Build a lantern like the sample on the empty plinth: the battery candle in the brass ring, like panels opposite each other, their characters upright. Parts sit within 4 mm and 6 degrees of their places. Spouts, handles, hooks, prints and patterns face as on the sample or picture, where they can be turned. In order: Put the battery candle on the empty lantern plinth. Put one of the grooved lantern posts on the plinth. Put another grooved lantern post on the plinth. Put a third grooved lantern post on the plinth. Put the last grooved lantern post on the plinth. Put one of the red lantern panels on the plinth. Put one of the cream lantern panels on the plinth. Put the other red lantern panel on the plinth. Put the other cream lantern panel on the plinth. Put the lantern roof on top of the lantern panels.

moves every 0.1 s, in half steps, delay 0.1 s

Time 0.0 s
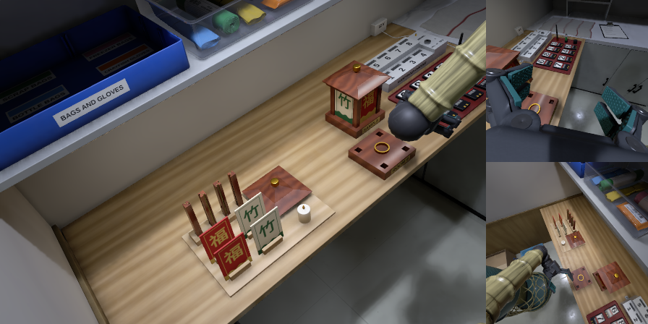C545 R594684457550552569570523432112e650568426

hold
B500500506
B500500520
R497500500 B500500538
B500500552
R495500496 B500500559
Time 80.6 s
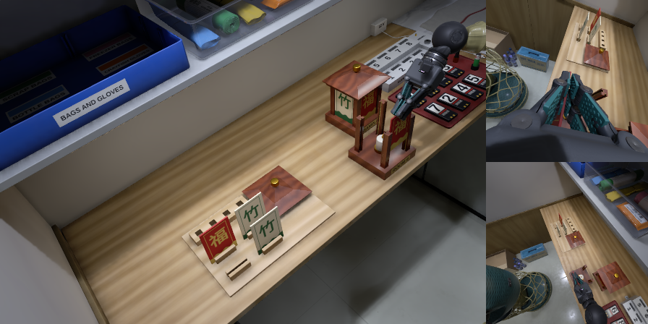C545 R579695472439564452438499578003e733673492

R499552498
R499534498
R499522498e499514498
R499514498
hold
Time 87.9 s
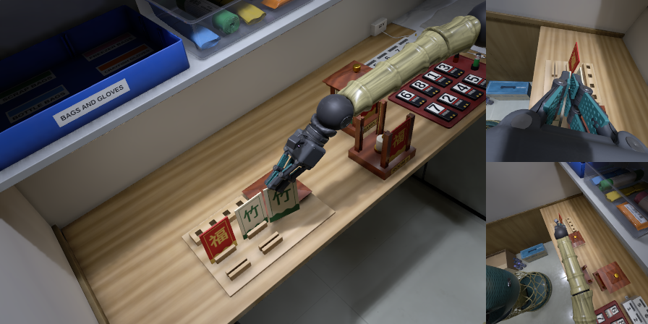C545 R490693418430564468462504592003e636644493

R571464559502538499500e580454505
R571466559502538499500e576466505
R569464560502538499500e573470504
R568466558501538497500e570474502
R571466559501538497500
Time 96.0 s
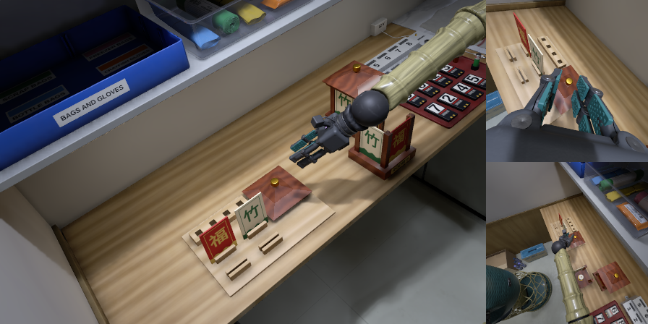C545 R506697444425565508513503599030e651631493

R410504444499462503500
R410502444499462503500e420516477
R411502445498462501500e418542482
R411504445498462501500e416570488
R411504445498460501500
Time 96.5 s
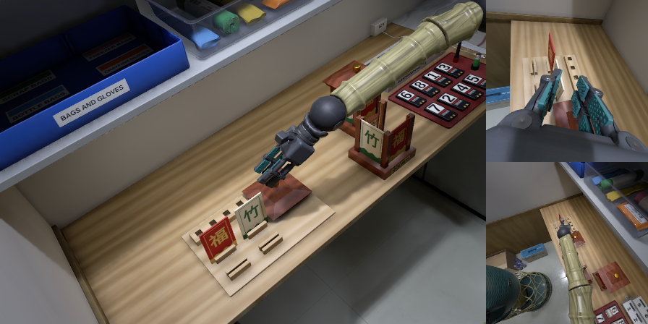C545 R482697429426565481478503598030e630634487

R411504445498462501500
R411506445496462502503
R416514446496468502500
R426524449499476503500
R448524461501486502500
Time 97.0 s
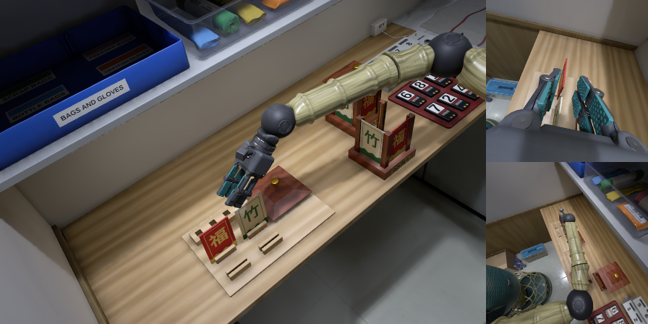C545 R456699413439564454444506582033e605660480

R471520476
R488510490
hold
hold
R495510494
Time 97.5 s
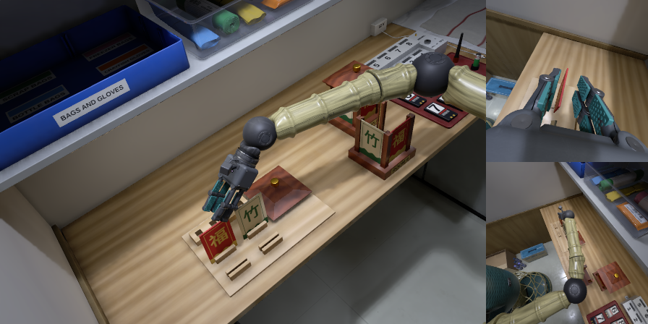C545 R448703407442564450439505579033e596666475

R488522488
R479536479
R473544476
R474538479498500501500
R481524485
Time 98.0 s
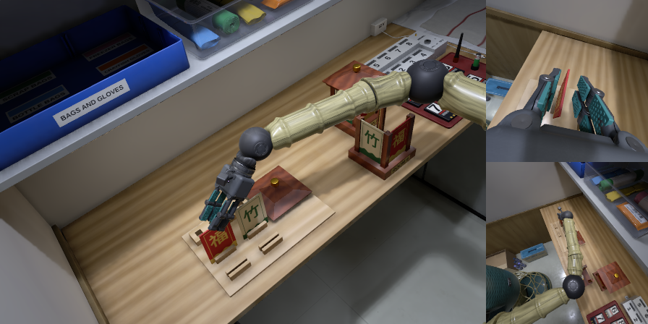C545 R444710403442564450439505579033e592670471

R492510493500500500500
hold
hold
R500500500500500500467
hold
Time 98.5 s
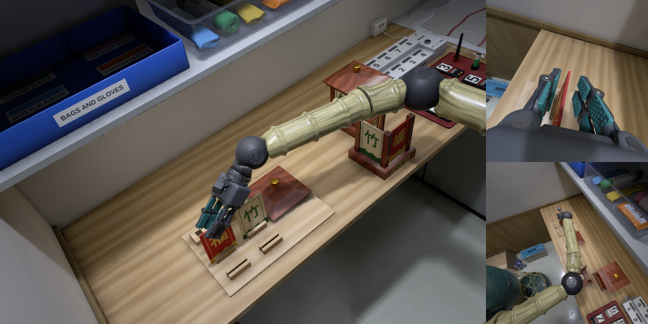C545 R441713401442564450439506579033e589672469

hold
hold
hold
hold
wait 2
R500484500
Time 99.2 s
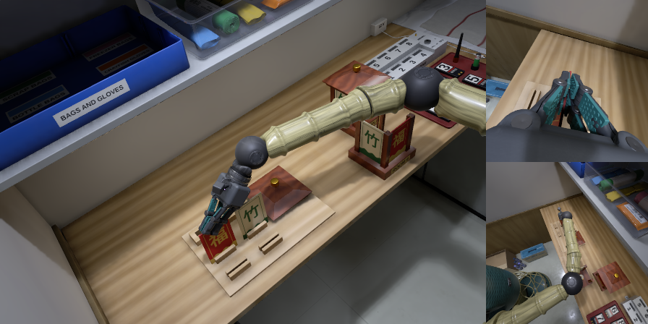C545 R441713401442564450439506579003e589673469

R498466501
R498442501
R500424500
R500404500
R500392500
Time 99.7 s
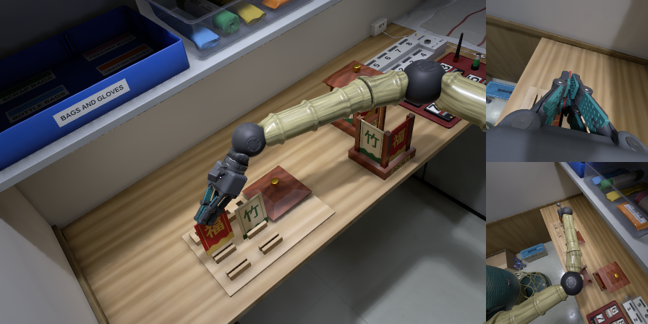C545 R441700401442564450438506579003e589667469

R502386499
R506388504e505438493
R525402519e525446510
R549418536e546458531
R570450553501500502500e567474550
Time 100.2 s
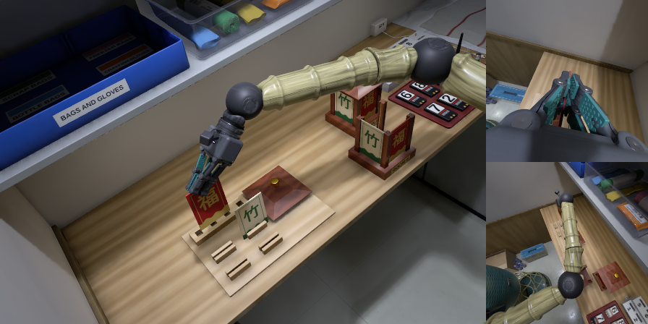C545 R445672404442564450439505579003e592651468

R584476563
R589492568
R591496567
R591496567500498500500
R591494567
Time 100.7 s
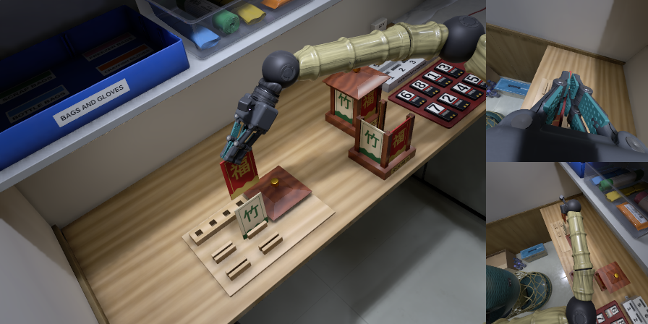C545 R467666421441563451439504579003e613648483

R591496567
R591496567502500499500
R591496567
R591494567
R591496567500498500500
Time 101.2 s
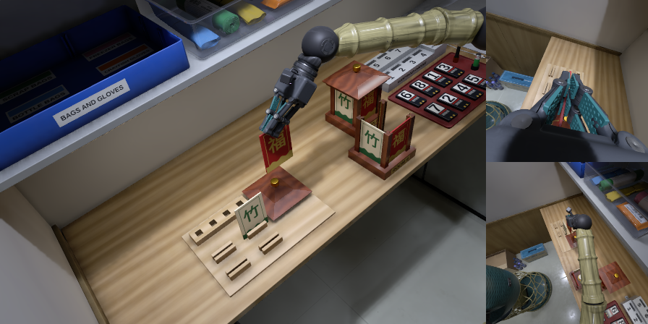C545 R491664439440564452439503579003e638650495

R589498568
R588498566
R590496565502500499500
R591494567
R589496568
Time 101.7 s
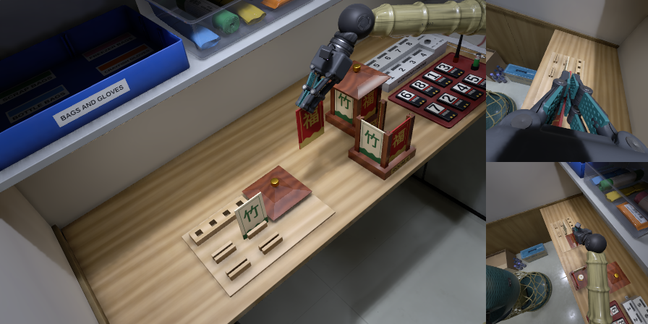C545 R513663455440563452439502579003e664655502

R589496568500498500500
R591496567501498502500
R591494567
R591496567
R589496568
